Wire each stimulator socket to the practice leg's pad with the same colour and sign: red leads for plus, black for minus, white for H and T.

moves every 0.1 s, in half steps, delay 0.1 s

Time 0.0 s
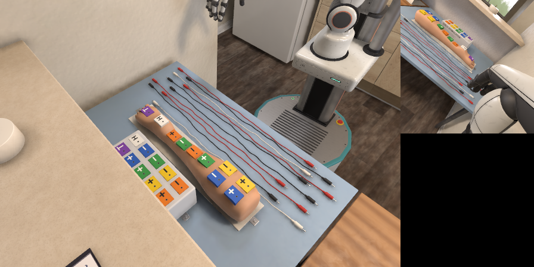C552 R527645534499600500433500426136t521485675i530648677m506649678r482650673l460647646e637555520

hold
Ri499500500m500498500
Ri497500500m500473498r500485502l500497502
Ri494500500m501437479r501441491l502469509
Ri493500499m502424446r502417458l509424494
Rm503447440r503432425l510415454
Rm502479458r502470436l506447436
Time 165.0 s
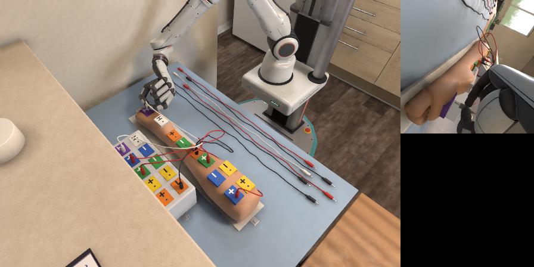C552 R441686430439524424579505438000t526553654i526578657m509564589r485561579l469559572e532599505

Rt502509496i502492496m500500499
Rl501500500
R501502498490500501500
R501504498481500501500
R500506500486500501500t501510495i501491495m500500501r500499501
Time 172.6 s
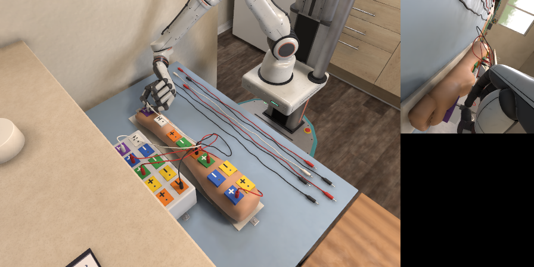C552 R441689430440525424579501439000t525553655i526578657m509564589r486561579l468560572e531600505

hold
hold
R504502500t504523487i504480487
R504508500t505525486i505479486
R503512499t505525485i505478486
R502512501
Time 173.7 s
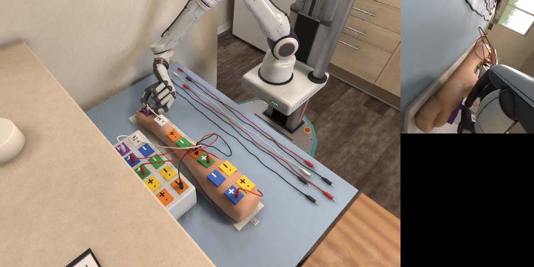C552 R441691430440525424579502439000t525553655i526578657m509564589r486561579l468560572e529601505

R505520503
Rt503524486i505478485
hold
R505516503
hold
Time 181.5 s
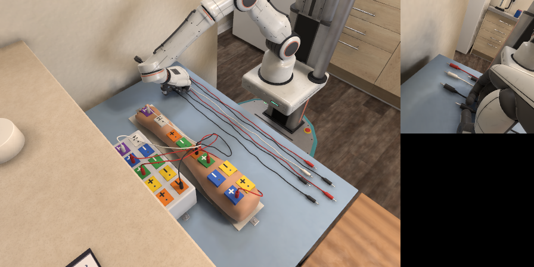C552 R460714482483597519574500568002t525550654i525584657m509562605r486557594l469555585e532604483

Rt500503500i500495500
Rt500500499i500498499
Rt500505498i500495497m500500497r500500497l501500497
Rt501509496i502491495m500499495r500500496l501501496
Rt501510496i502490495r500500496
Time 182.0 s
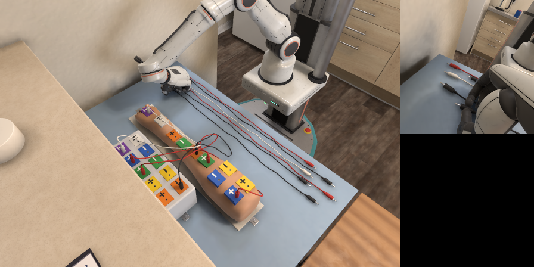C552 R460714482483597519574500568000t525551654i526580656m509562605r486557593l470555584e532604483

Rm500500495r500500496l501501496
Rm500500495r500500496
Rr500500496l501501497
Rm500500496r499501496l500501497
R502494497t502511496i502489495m500500496r499501496l500501497
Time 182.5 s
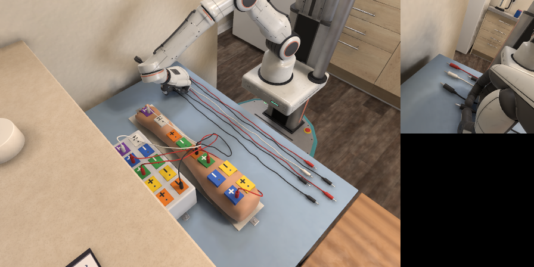C552 R460714482483597519574500568000t525552653i527578656m509561597r486557586l470557578e531604483

R506466481497500501500t502517492i503484491m500500496r500501496l500501497
R512436463492502502500t502513494i502487493m500501496r500501496l500501497
R510422453471510507500t501511495i501490495l500501497
R505424450450518511500t502512494i502488494m500502498r499502498
R501428450440520512500t502514493i503486492m500502498
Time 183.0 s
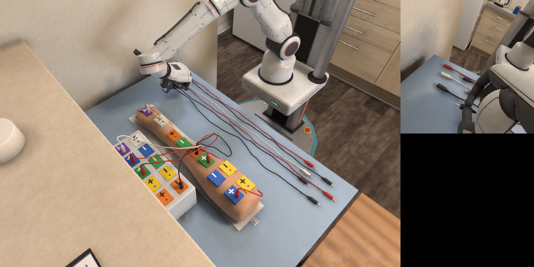C552 R462703474481598510576508565000t524553654i526578656m509562590r486559580l469559573e537599485

R499430444438520513500t502516492i502484491r499502499
R497432436437522515500t502518491i502483490
R496432429435522514500
R495432424436522512500t503518491
R494436421437524510500
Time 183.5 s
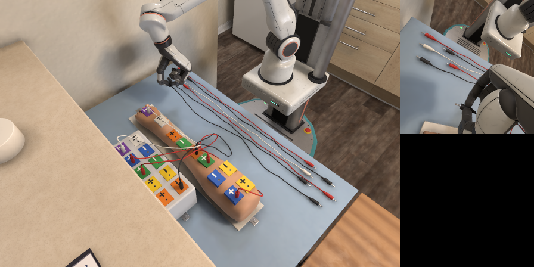C552 R460684454466586463582546532000t524553654i526578656m509564589r485561579l469559572e551589497

R493438411435526509500
R491440406436526508500
R490444400438528504500
R489448397440528501500
R488454390440528496500
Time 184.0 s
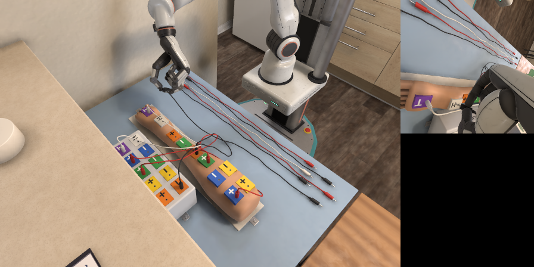C552 R457667428448554434581556482000t524553654i526578656m509564589r485561579l469559572e561585502

R488460387444530494500
R486468386449530489500
R485472384452530484500
R484482381455530482500
R485492379459530479500
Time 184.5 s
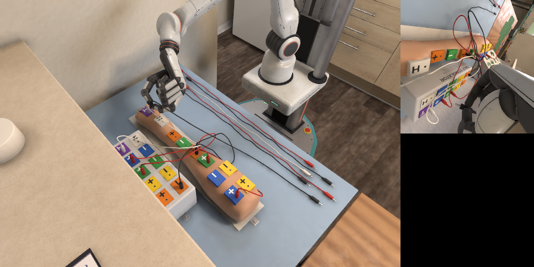C552 R452655397432528433573529438000t524553654i526578656m509564589r485561579l469559572e559586498

R488514395468526480500
R492528417478522483500
R498522455487512490500
R501508487
hold
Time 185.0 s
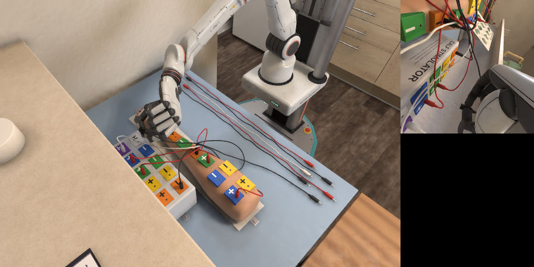C552 R448658373422526443559501420000t524553654i526578656m509564589r485561579l469559572e553590488

Rt502515493i503486492r500501499
Rt502510495i502490495m500501499r500502498l500501499
Rt501508496i501492496m500500499r500501499
R501500503
Rm500500501l501499501
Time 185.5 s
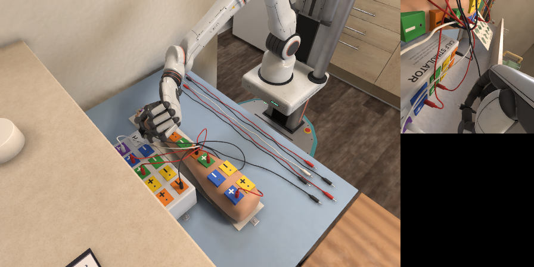C552 R448658373422525442560500420000t524553654i526578656m509565588r486562578l468560571e553590488

hold
hold
R498522503497500496500
R497546505497500494500
R494556506495500493500t502510496i502491495
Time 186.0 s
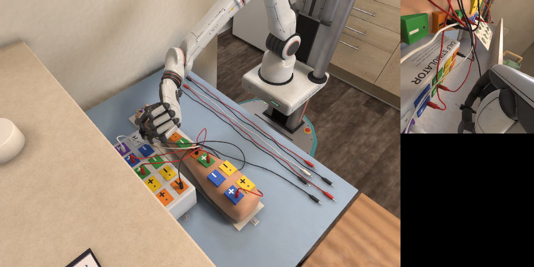C552 R448662373423526442560498420000t524553654i526578656m509565589r486561579l469559572e552591487

R495552504494500494500t502509497i502492496
R498550503
R501546503t501509496
R501528503
R501516503
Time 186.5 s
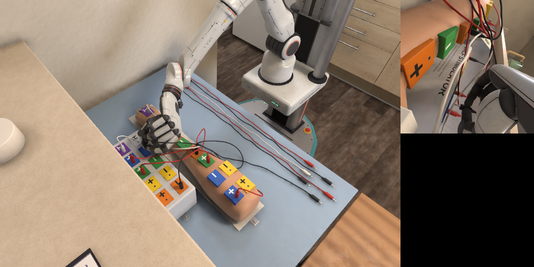C552 R447676374424527441560494420000t524553655i527578657m509565589r486561579l469559572e545595484

R502510501
R502508501
R502504501
hold
Rt502510496i501490495m500499500
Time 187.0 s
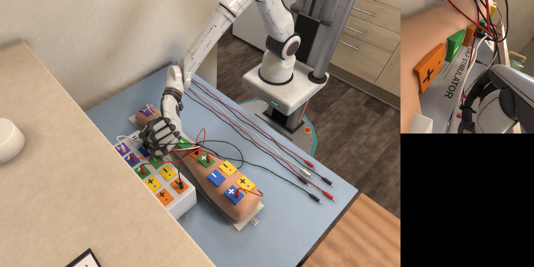C552 R447678374424527441560494420000t524553654i527578657m509565589r486561579l469559572e544596483

Rt502512495i501488494
Rt502514494i502487493
Rt503516492i503484491r500500501
R501502503t504521488i505479487
R501506503t504524487i505477486
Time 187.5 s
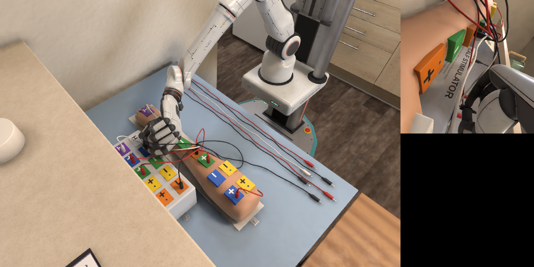C552 R447678374424527441560494420000t524553654i526578657m509564589r486561579l469559572e544596483

R502510501
R502512501
R502510501i505477485r500500499
R502512501
R502516501
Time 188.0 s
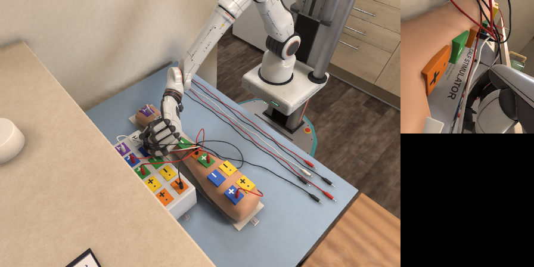C552 R447680374424527441560494420000t523553654i526578657m509564589r486561579l469559572e543596483

R501518503501500498500
R501522503
R499522502
R499518502
hold
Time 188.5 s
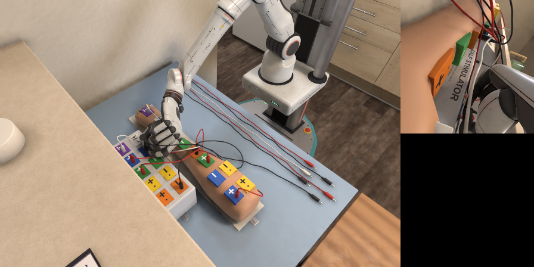C552 R447681374424527441560494420000t522554654i526578657m509564589r486561579l469559572e542597482

hold
hold
R499512502
R499506502t505522488i505478487
R499502502t504516492i503485491m500500503r500499502l501499502
R503496502t503503497i501499497m500498510r500498505l501497508
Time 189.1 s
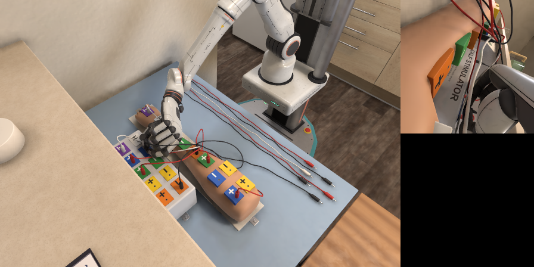C552 R447681374424528441560494420000t522554654i526578657m509564589r486561579l469559572e543597482

R523468508t502493500i499508499m500500510r500497511l501498508
R548438513500498504500t501492501i499510500m500499512r500498507l501498509
R570420510506490517500t500492500
R579426503517480530500t500497500m500499505r500500503
R578436496525470542500i499500500l500500502
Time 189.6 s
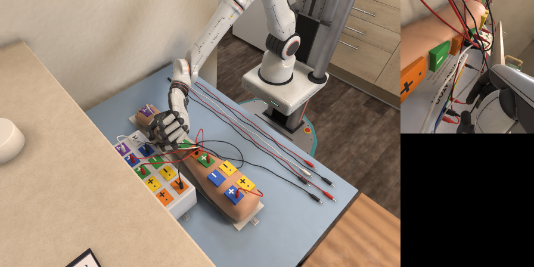C552 R456671376424525439562499422008t524546655i525588656m509562603r486558589l470556583e552591488

R583442492527464550500t500501500r500500503
R583450492526464551500r500500503
R584454490526464551500r500499502
R585460488524462550500
R586462486523462552500
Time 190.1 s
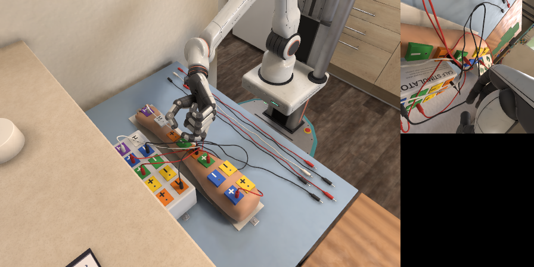C552 R478656373438510422572546448008t525545654i525588656m509561605r486557594l469556585e568584496

R583468487522462551500
R583472487522462551500
R584478485522460551500
R585480484520460550500
R585484484519460552500
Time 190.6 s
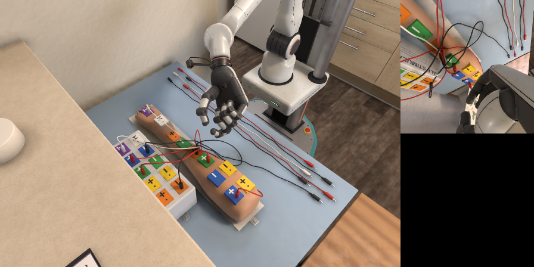C552 R503647368466503406552584484008t525545654i525588656m509561605r486557594l469556585e579582503

R584488485517460551500
R582492484515458550500
R583494483515458550500
R583500483515458550500
R582502482514458549500
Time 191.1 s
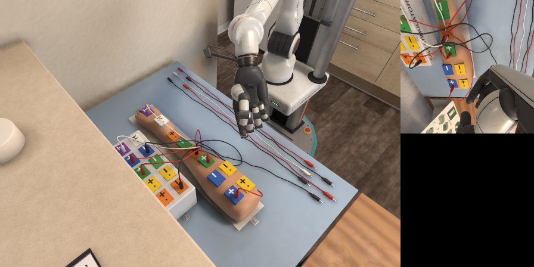C552 R528645363501510401506599510008t525545654i525588656m509561605r486557594l469556585e584582508

R579508482513456546500
R579512482513456546500
R577516481510456547500
R577520481510456547500
R574526482511456545500
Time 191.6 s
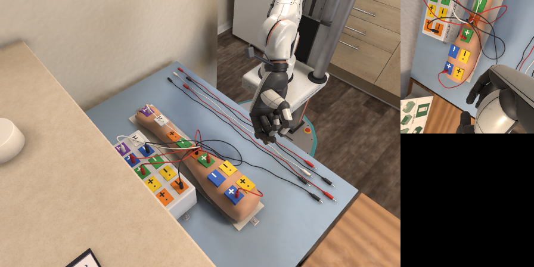C552 R552649358532530410455588513008t525545654i525588656m509561605r486557594l469556585e584582509

R575530480510454547500
R573536481510454547500
R567542483510454547500
R564548483511454545500
R560554483511454545500
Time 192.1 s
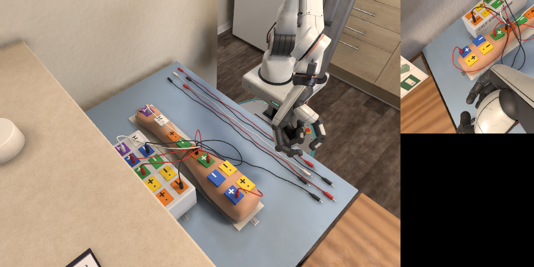C552 R573660354547557433419558493008t525545654i525588656m509561605r486557594l469556585e584582503

R555560483511454545500
R550566485511454545500
R544570488512456544500
R537576491512454544500
R530580492512454544500
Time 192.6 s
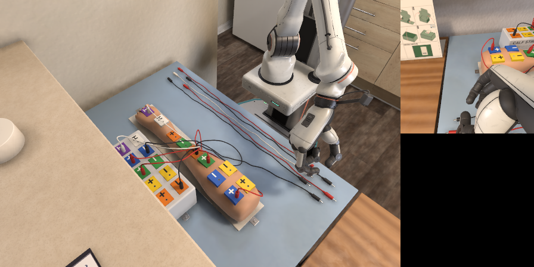C552 R587679351540583461412523459008t525545654i525588656m509561605r486557594l469556585e585584490

R522582494511458541500
R515578494509466533500
R505570498506478522500
R500542500503490511500
R499512502
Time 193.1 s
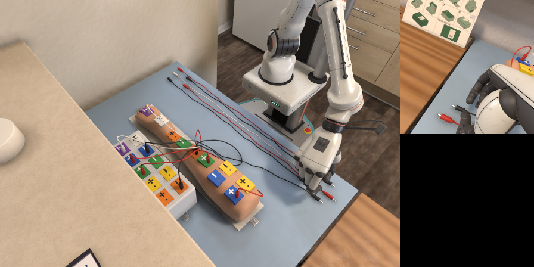C552 R592701350519596482428501431008t525545654i525588656m509561605r486557594l469556585e589588476

R499496502498500499500
hold
hold
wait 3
R498498503
hold
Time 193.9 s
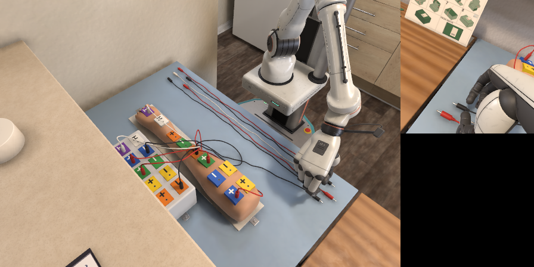C552 R592703350518597482429500430008t525545654i525588656m509561605r486557594l469556585e589588476

hold
hold
R493516484
R486534472499498502500
R486542476
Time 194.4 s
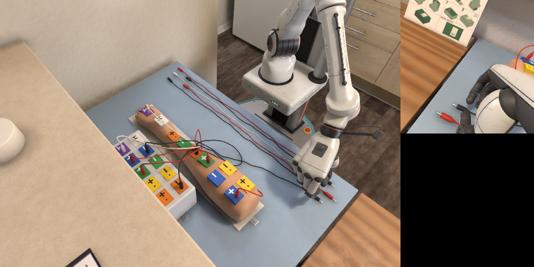C552 R591705347518597482429500430008t525545654i525588656m509561605r486557594l469556585e589589474

R492532491
R496526500
R499524502
R500514500
hold
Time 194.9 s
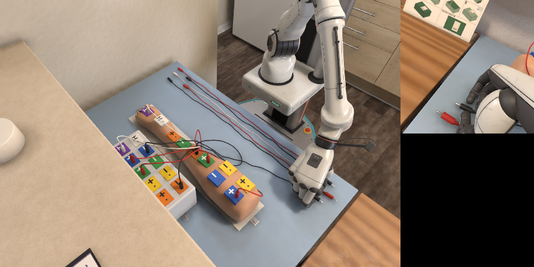C552 R589714345518597482429500429007t525546654i525588656m509561605r486557594l469556585e589592467

Ri500500501
Rt500502501i500498501
Rt500504501i501496501
Ri501495500
Rt500503500i501495500
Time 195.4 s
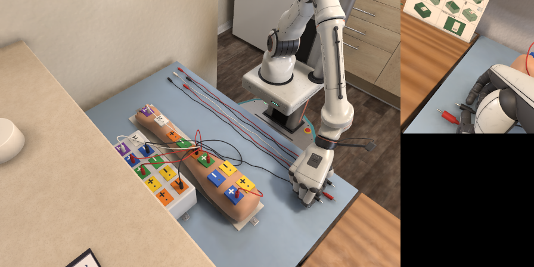C552 R589714345518597482429500429003t525548654i526585657m509561605r486557594l469556585e589592467

Rt500503500i500495500
Ri500495500
Rt500499500i500499500
Rt500502499i501496498m500500499r500500499l501500499
Rt500507497i501493496m500500496r500500496l501500496
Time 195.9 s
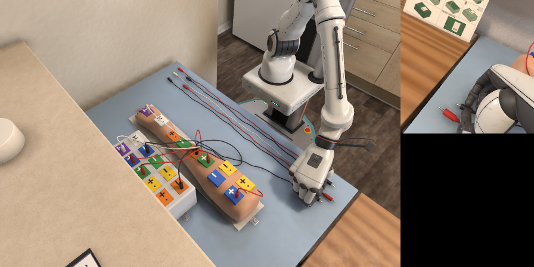C552 R589714345518597482429500429000t525550654i526580657m509561605r486557594l469556585e589592467

Rt501510496i502490495m500500495
Rm500500495r500500496l501501496
R498502503m500500495r500500496l501501496
Ri501491496m500500496r500500496
Rt501509497m500500496r500501496l500501497
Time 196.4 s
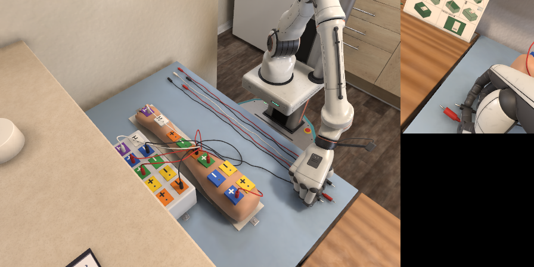C552 R589714345518597482429500429000t525552653i527578656m509562597r486557587l470557579e589593467

Rm500500496r499501496l500501497
R495496504t501512495i502489494m500500496r499501496l500501497
R481468510500498500500t502518492i503484491m500501496l500501497
R464432514498492503500t502517493r500502497l500501497
R450406515495472513500t501514494i502487493m500502498
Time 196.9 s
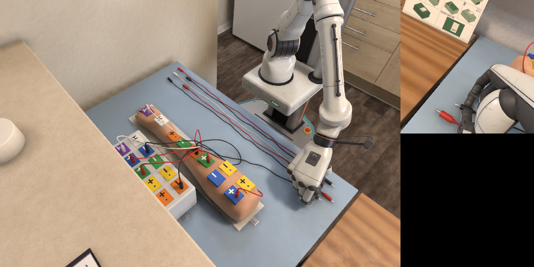C552 R586710346518597482430499429000t525552654i527578656m509562591r486558582l469558574e588592469

R445406512492454526500t501512495i502489494m500502498r500502498l500501498
R445416508492452530500t502514494i503487493r499502499
R448428507491458532500t502515492i503485491r499502499
R451438505491464532500t503517491i503483490
R450438504490466534500t503518491
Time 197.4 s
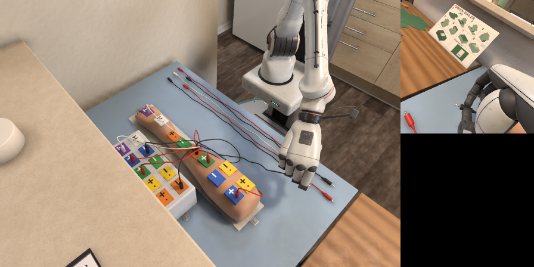C552 R571687348501598478464480409000t524553654i526578656m509564589r485561579l469560572e583585485

R449442506490468534500
R444444505489470535500
R445448504488472537500
R445452504491474536500
R463470504495482525500
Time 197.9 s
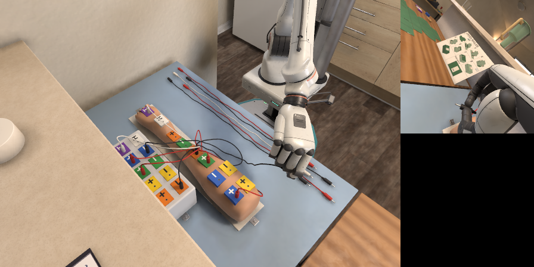C552 R556672348477591465501464407000t524553654i526578656m509564589r485561579l469560572e582583494

R480482503497490514500
R485488503499496511500
R485486503498496508500t502514493i503486492r500501499
R487488502497496510500t501510495i502490495m500500499
R487488502497496510500t501508496i502492496
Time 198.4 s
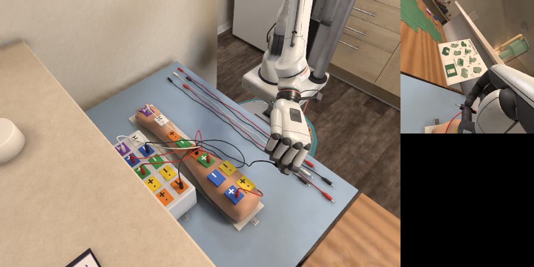C552 R550668347468586460514463408000t524553654i527578656m509564589r486561579l469560572e582583496

R486488501497496510500i501492496
R485490503497496510500
R480488503497496514500
R466478504494490527500
R447468505492486539500
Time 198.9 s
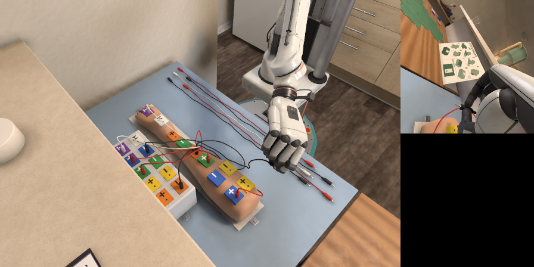C552 R545665347461581457523463410000t524552654i526578656m509564588r486561579l469560572e581583497

R435466505492486546500t501509496i502491495m500500501
R435470502494486547500t501511495i502489494
R432476503496486548500t502513494i503487493
R427482503498488549500t502515493i503486492
R421490501500490553500t503517492i503484491
